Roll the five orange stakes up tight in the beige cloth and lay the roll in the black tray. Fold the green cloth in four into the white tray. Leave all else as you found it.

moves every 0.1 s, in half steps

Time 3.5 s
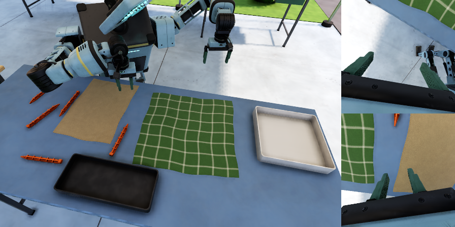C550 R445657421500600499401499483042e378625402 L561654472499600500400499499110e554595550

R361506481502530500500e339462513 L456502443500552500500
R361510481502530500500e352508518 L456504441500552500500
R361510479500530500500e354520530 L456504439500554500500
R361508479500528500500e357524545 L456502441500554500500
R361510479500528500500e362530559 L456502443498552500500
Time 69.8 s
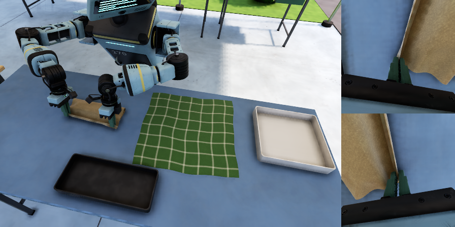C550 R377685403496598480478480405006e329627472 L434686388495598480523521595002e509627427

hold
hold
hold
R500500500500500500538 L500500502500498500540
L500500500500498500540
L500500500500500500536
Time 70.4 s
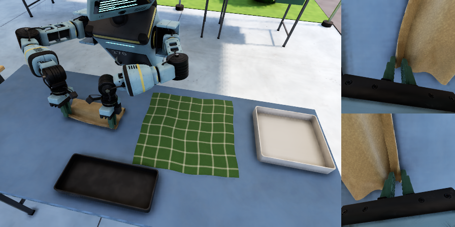C550 R377686403496598480478480405022e329627472 L434686388496598480522520595022e509628427

hold
hold
hold
hold
R498484494 L498486494
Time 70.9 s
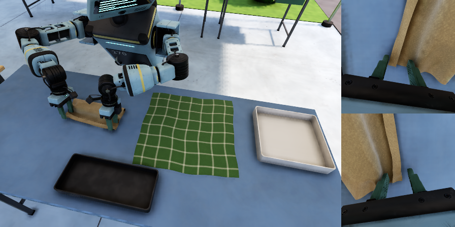C550 R377686403496598480478480405044e329627472 L434686388495598480522520595044e509628427

R495460482e512478497 L497462482
R492438495e504466506 L492438493
R486426525502500500500e487464519 L489424521
R474440564506502498500e459470539 L476440561504502498500e487464507
R460472596508502499500e436482558 L460470592510504497500e480470507
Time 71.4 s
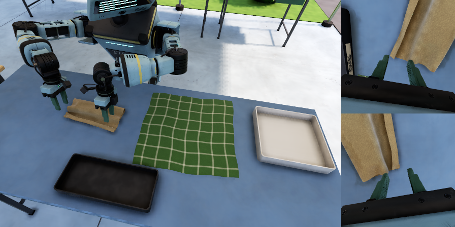C550 R374671408496598482477481404044e326619477 L431672392496598481523519595044e507620429

R448496613510504497500e423496573 L449494609512504497500
R446504619512504497500e425504579 L448500613512502497500
R448502619512502497500e432506582 L450500615512502497500
R448502619512502497500e436510588 L450502615512504497500
R448502617514504497500e442514590 L450502613512504497500
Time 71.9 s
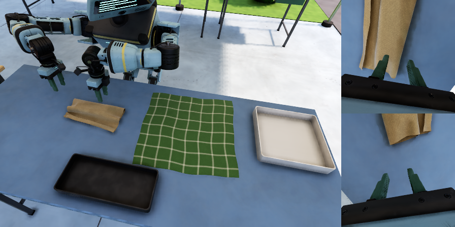C550 R360670439498600491474491404044e306620499 L418671423498600492526508596044e496616429

R448504617514504497500e450516593 L449500611512502497500
R455504603512502499500 L455500597510502499500
R464502582508502499500 L467500576508502499500
R479502549506500498500 L481502545
R491502519 L493502518
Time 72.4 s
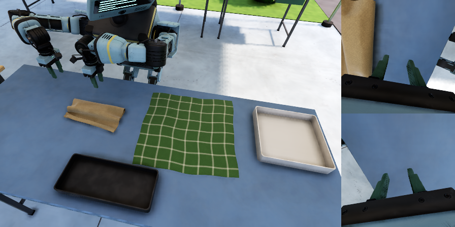C550 R349671462500600499472499404044e297624519 L408671445501600499528501596044e484615431

hold
R500500500
hold
B502502500
B506507502
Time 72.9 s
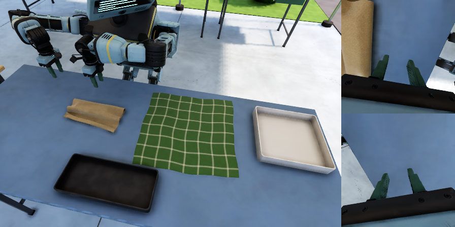C550 R349671463500600500473500404044e297624519 L408671446500600499528500596044e484615431

R502500498 B512514503
B518521505
B523526506
B526530507
B528533507
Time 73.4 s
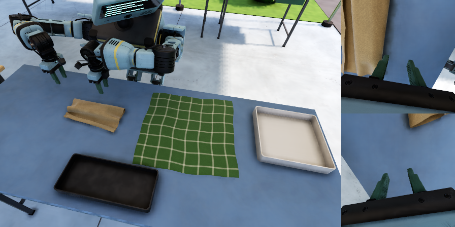C550 R360671448500600500474500403044e306624503 L418671432500600499526500597044e495615419

B529534508
B529534508
B527531507
B524527506
B519522505
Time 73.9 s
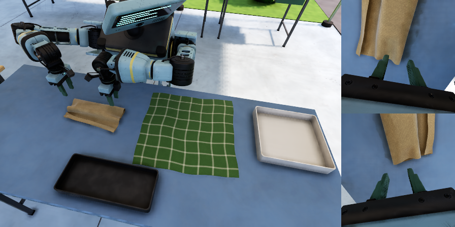C550 R376671427500600500477500403044e320624481 L435671413500600500523500597044e512615402

B514516504
B508510502
hold
hold
hold
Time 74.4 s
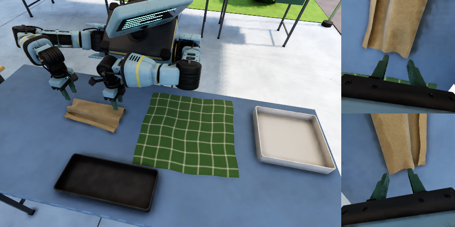C550 R380671422500600500478500403044e325624475 L439671408500600500523500597044e516615397

hold
hold
hold
hold
R494512500500500500540 L498512498500500500540
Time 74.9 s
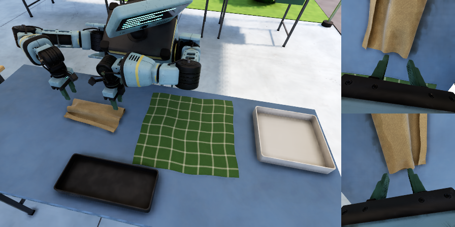C550 R380671422500600500478500403044e324624475 L439671408500600500523500597044e516615398

R488524497500500500540 L498524494500500500540
R486530497500502500540 L498532494500500500540
R486530497500502500530 L498534494500500500536
R490538499 L498540496
R494548500 L498546498
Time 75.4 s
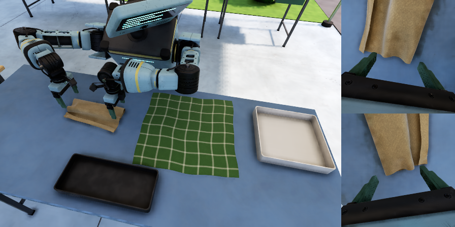C550 R377677421500600500477500403098e323628477 L439678407500600500523500597097e516620396

R498552500 L500550500
R500546500 L500544498e498518496
R500528500 L500526498e500508498
L500508500e500500500
hold
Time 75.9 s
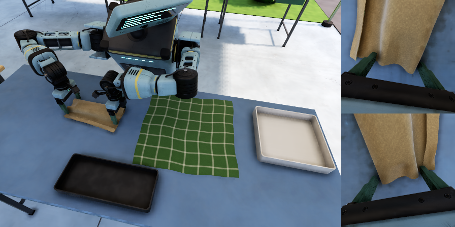C550 R376688421500600500477500403098e323632477 L439688406500600500523500597098e515624395

hold
L500500500
hold
R500500500500500500460 L500500500500500500460
R500500500500500500460 L500500500500500500460
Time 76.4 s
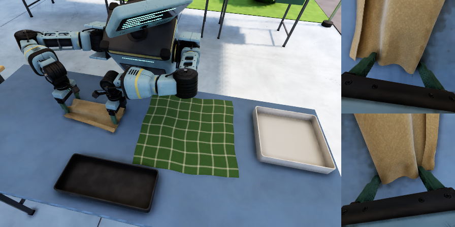C550 R376688421500600500477500403088e323632477 L439688407500600500523500597097e515624395

R500500500500500500460 L500500500500500500460
R500500500500500500490 L500500500500500500460
R500500500500500500490 L500500500500500500490
R500500500500500500490 L500500500500500500490
R500500500500500500490 L500500500500500500490
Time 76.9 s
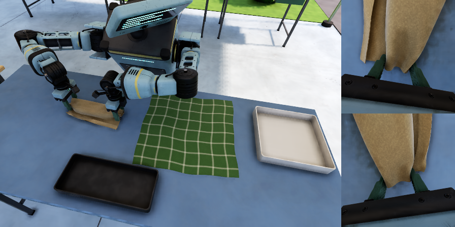C550 R376688421500600500477500403045e323632477 L439688407500600500523500597045e515624395

R500500500500500500490 L500500500500500500490
R500500500500500500490 L500500500500500500490
R500500500500500500490 L500500500500500500490
R500500500500500500490 L500500500500500500490
R500500500500500500490 L500500500500500500490
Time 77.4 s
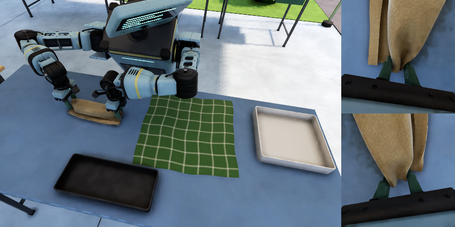C550 R376688421500600500477500403033e323632477 L439688407500600500523500597025e515624395

R500500500500500500490 L500500500500500500490
R500500500500500500490 L500500500500500500491
R500500500500500500490 L502500500500500500492
R500500500500500500490 L502500500500500500493
R500500500500500500491 L500502500500500500495
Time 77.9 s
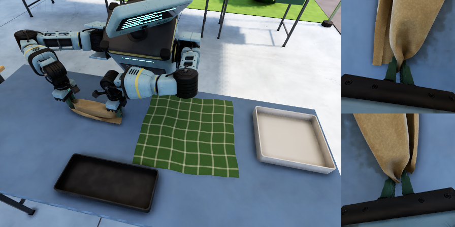C550 R376688421500600500477500403014e323632477 L439688407500600500523501597009e515624395

R500502500500500500493 L500502500500500500495
hold
R500500500500500500495
hold
hold
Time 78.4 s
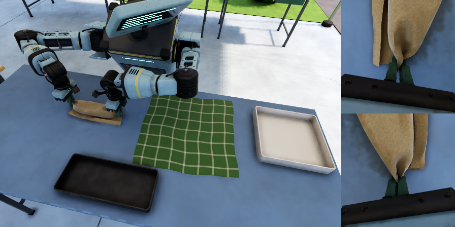C550 R377688422500600500477500403002e323632477 L439688407500600499523501597008e516624395

hold
hold
hold
R502500498 L498504500
R504500498 L496504502
R504500498 L496504502
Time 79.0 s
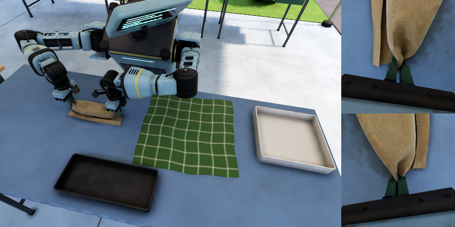C550 R377688421500600500477500403002e323632477 L439688407500600499523501597008e515624395

hold
L498504500
hold
hold
hold
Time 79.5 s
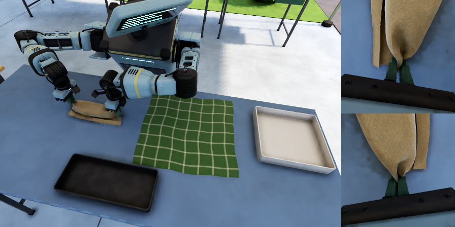C550 R377688421500600500477500403002e323632476 L438688407500600499523501597008e515624395

R500480500 L500482500
R502458498e504478498 L500460498
R507440490 L505440490
R511430481 L511430481
R516426469 L518426471
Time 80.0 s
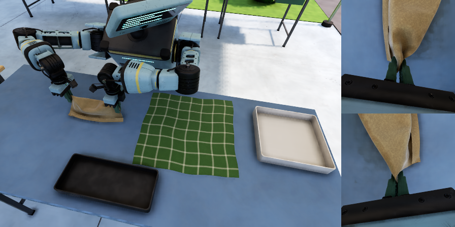C550 R378678420500600500477500403002e324626474 L439678405500600499523501597008e517619396

R521426459 L523426461e524468508
R530434446 L530434446e532468508
R539446432498498500500 L537444432498500500500
R546464417496498502500 L545464419496500500500
R548480407494500502500e555474427 L550482411496498502500
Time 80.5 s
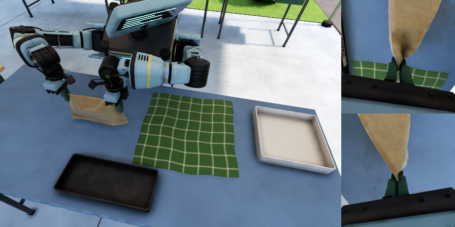C550 R386661405500600499478499403002e334617458 L447661391500600499523501597008e525613398

R551488403494500500500e561478428 L552490405496498502500
R551490403494498500500e565484430 L554492405494498500500
R551492403494498502500 L552490407494500500500
R551492403494500502500 L550490407494500502500
R551492403494500502500 L552490405494498502500
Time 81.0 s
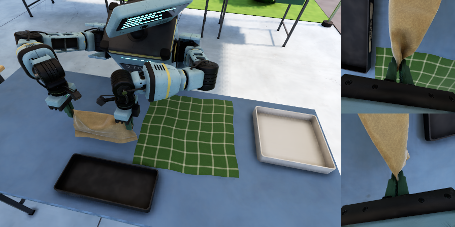C550 R400658380499600495478495402002e353614439 L460658366499600495522505597008e533615397

R549492403492498501500 L552492407494498502500e508500501
R549492403 L552492407494498502500
R548492407494500502500 L550490411492498501500
R541494421494500502500 L541492425
R530496440 L532494442496500500500
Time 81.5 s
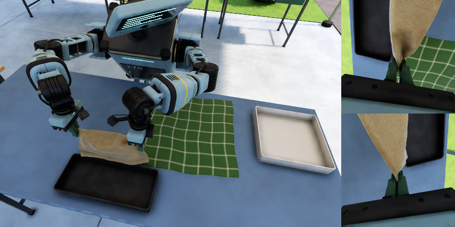C550 R414655353498600491479491403002e379615425 L475656339498600491520510597008e532617397

R514498467496500500500 L516496469
R503500488
L498498500
hold
hold
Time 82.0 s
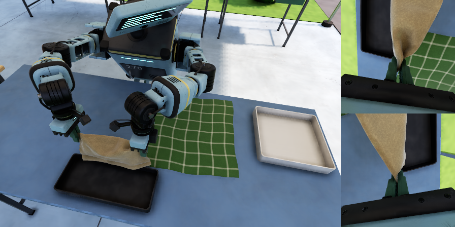C550 R416655348498599489479489403002e385616423 L477655335498599489521511597008e530617396

hold
hold
hold
hold
hold
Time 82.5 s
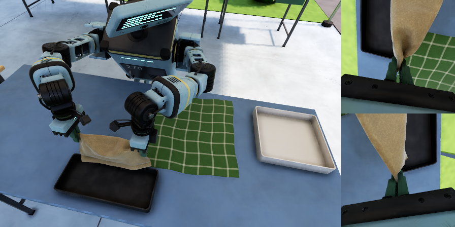C550 R416655348498599489479489403002e385616423 L477655335498599489521511597008e530617396

hold
hold
hold
R499526492498498500500e496506500 L498526494498500500500
R497552486496498500500 L499552488496498502500
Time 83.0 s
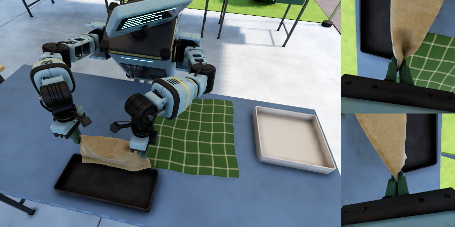C550 R416659347498599488480488403002e385616423 L477659335498599489521511597008e530618396

R495566480496500502500 L497568480494498502500
R496566474494500502500 L496566476494500502500e502526494
R494560466490500503500 L494562468490500501500
R491552457484500503500 L493552457484498503500
R491542451482500503500 L491542451482500505500
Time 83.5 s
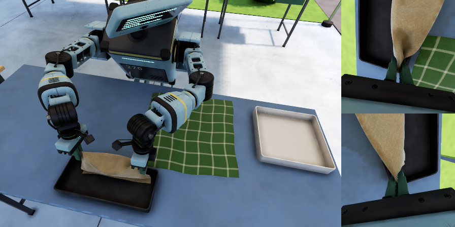C550 R414675338496598479480479404002e385625420 L475675326496598479519521596008e531626394

R489536449482500503500 L489534447482500505500
R487530447480500505500 L490530445480500503500
R489530449482500505500 L489528447480500503500
R492528463488500503500 L494528464486500503500
R497526482492500501500 L497524482
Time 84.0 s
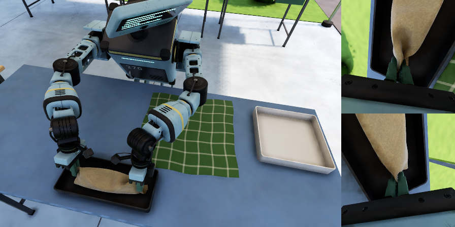C550 R412682327493594467481466408002e391632418 L473682314493594466519534592008e526632393

R498514494 L498514494
L498504500498500500500
hold
hold
hold
hold
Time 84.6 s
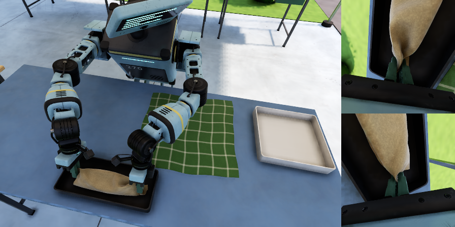C550 R412684326493593465481464408002e390633418 L473684314493593465519536592008e526634393

hold
hold
hold
R500500498500500500532 L500500500500500500526
hold
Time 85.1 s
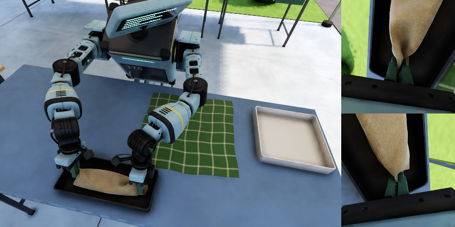C550 R412684326493593465481464408002e390633418 L473684314493593465519535592008e526634393

R500502500
hold
hold
hold
hold
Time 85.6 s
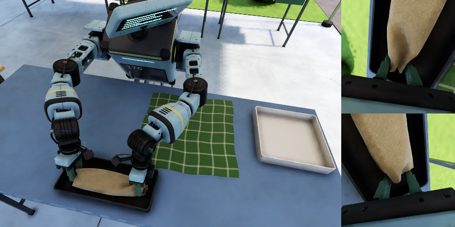C550 R412684326493593465481464408034e390633418 L473684314493593465519536592034e526634393

hold
hold
hold
hold
hold
hold
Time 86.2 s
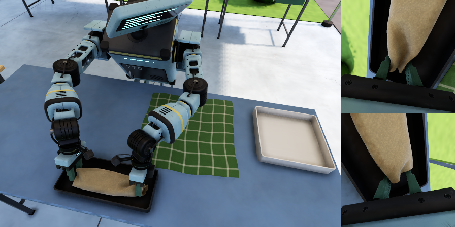C550 R412684326493593465481464408034e390633418 L473684314493593465519536592034e526634393

hold
hold
hold
hold
hold
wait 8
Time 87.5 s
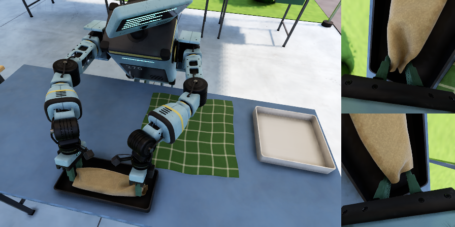C550 R412684326493593465481464408034e390633418 L473684314493593465519536592034e526634393

hold
hold
hold
hold
hold
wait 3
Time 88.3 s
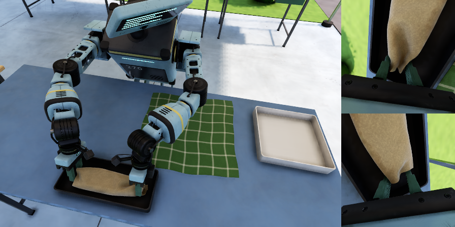C550 R412684326493593465481464408034e390633418 L473684314493593465519536592034e526634393

hold
hold
hold
hold
hold
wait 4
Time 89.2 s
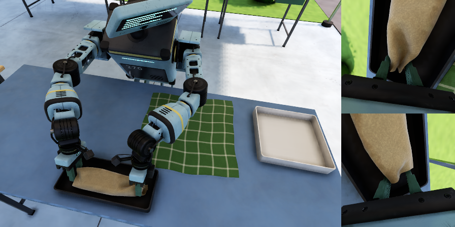C550 R412684326493593465481464408034e390633418 L473684314493593465519536592034e526634393

hold
hold
hold
hold
hold
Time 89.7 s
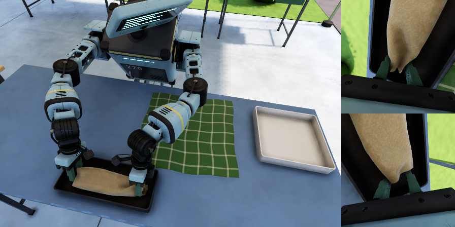C550 R412684326493593465481464408034e390633418 L473684314493593465519536592034e526634393

hold
hold
R500496500 L500498500
R500480500e506484498 L500482500
R500458500e506472504 L500462500
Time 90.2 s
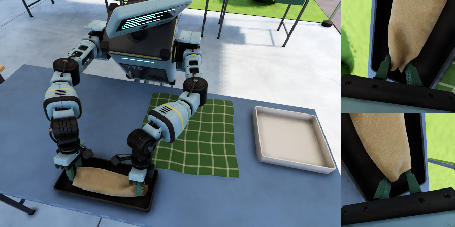C550 R411682326493593465481464408034e390632418 L473682313493593465519536592034e526633393

R500444504 L500450500
R499444508 L500450504
R490454533506500498500 L504456524504500498500
R480466565510500499500 L511462549508500499500e540464507
R470476588514500497500 L517470573512500499500
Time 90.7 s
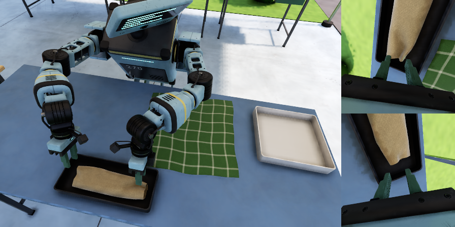C550 R409670333493595468481468407034e382623421 L474671319494594468519533592034e529626394

R467486606516500495500e399468541 L522480596516500497500
R466490616518500495500 L525490608520500495500
R464492620520500497500 L525492612520500495500
R464492620520498497500 L524492614520500497500e561484518
R464492618520498495500 L525490612520500497500
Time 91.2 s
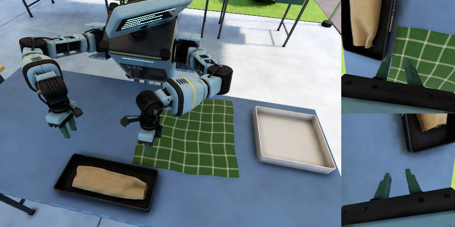C550 R399667366497599485481484403034e357617435 L481667350497599484520516597034e547621398

R464490618520500495500e430492559 L525490610522498495500
R464492616520500495500e438490560 L523492606520500495500
R469492598518500497500 L520492592518500497500
R477496577514500499500 L515494569514500497500
R487498547508500499500 L509498541510500499500
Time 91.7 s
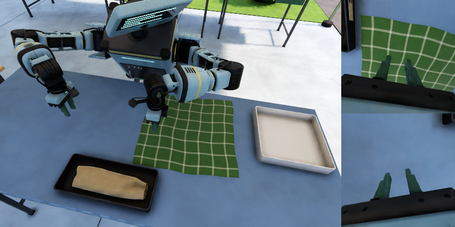C550 R392665392500600498480498402034e341616449 L487664373500600499519501598034e558619402

L503500516
hold
R500500500502500500500
L500500500
B499501500
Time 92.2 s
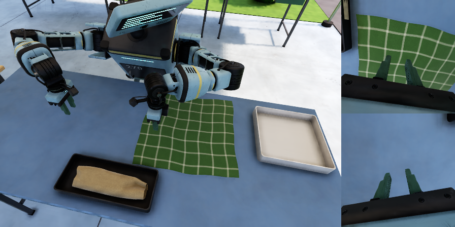C550 R391665393500600500480500402034e340617451 L487664374500600500519500598034e559619403

B499504501
B498508501
B497513501
B495517502
B494521503
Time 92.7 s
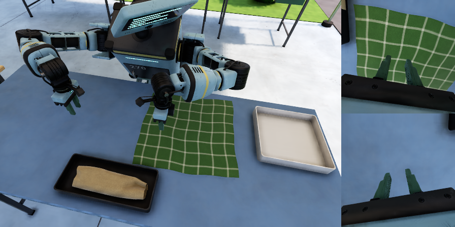C550 R398665393500600500481500402034e346617450 L494664374500600500519500598034e564619403

B494524503
B493527503
B492530504
B491532504
B491534504
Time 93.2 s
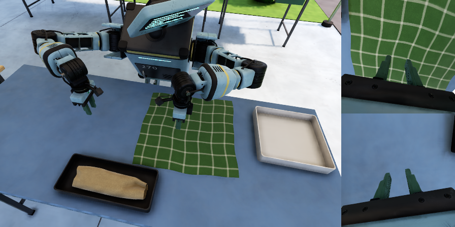C550 R416665393500600500482500402034e362617450 L512664376500600500518500598034e581619406

B490536504
B490538505
B490538505
B490538505
B490538505
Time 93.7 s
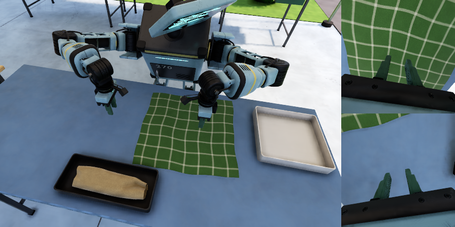C550 R439665394500600500484500401034e384617450 L536664378500600500516500599034e604619409

B490537504
B490536504
B490534504
B491532504
B492530504
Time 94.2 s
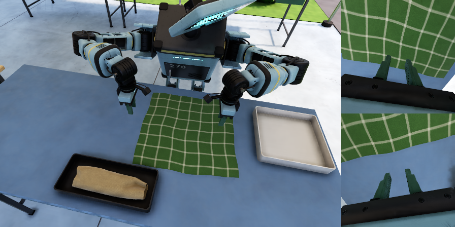C550 R461664395500600500486500401034e405617450 L557664381500600500514500599034e625619413

B493527504
B494523503
B495520502
B496516502
B497512502
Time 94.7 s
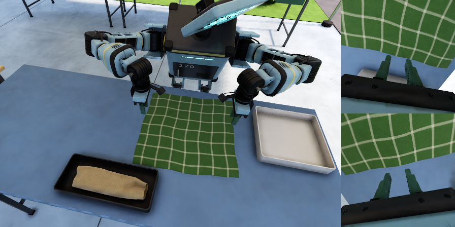C550 R473665395500600500487500401034e418617450 L569664382500600500513500599034e639619416

B498508501
B499504500
hold
hold
R496524500 L502524500500500500503
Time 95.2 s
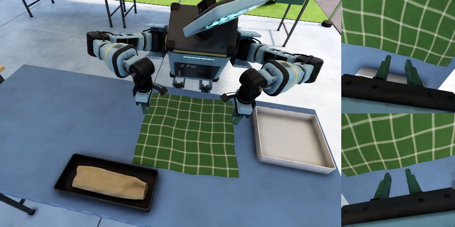C550 R475665395500600500487500401034e420617450 L571665383500600500513500599034e641619416

R494550500 L504550502
R492566499 L506568502
R490570499 L506572502
R490570501e492526501 L506570502e506526496
R492564501e494524500 L504564502
